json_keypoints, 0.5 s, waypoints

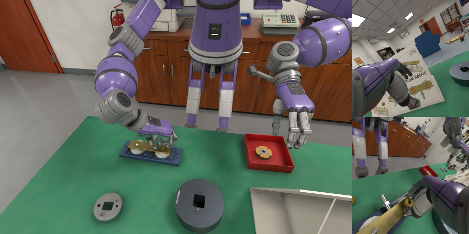R 524 -121 63, 0 -1 -100, -47 88 -1, 21, tips 15 29 124, 24 66 125, 6 65 125, -10 40 65. L 530 218 172, 42 2 -91, -88 -22 -41, 66, tips 15 -6 124, 24 -87 126, 6 -87 125, -10 -40 66. Base. Camera 912 40 534, -74 -20 -65, -22 97 -5
{"right": {"points": [524.1, -119.6, 182.7, 533.7, -138.9, 62.8, 514.3, -102.8, 62.5], "thumb": [14.8, 29.4, 124.0], "index": [23.7, 66.0, 124.9], "middle": [6.4, 64.8, 124.8], "ring": [-9.9, 40.2, 65.2]}, "left": {"points": [479.8, 215.2, 280.9, 492.0, 208.6, 154.2, 568.2, 227.6, 189.9], "thumb": [14.7, -5.9, 124.2], "index": [23.9, -87.5, 125.6], "middle": [5.9, -87.0, 125.2], "ring": [-9.9, -40.1, 65.5]}, "base": [0.0, 0.0, 0.000]}

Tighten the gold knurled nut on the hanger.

{"right": {"points": [523.3, -121.1, 183.0, 517.0, -131.9, 63.1, 529.7, -111.6, 63.0], "thumb": [17.1, 44.9, 119.5], "index": [22.8, 56.2, 123.1], "middle": [5.4, 57.1, 122.3], "ring": [-9.9, 40.2, 60.8]}, "left": {"points": [479.2, 215.0, 280.8, 491.6, 208.0, 154.1, 567.6, 227.2, 189.8], "thumb": [14.8, -6.0, 124.3], "index": [23.9, -87.3, 125.6], "middle": [5.9, -86.4, 125.2], "ring": [-9.9, -40.3, 65.3]}, "base": [-0.5, 0.2, 0.000]}
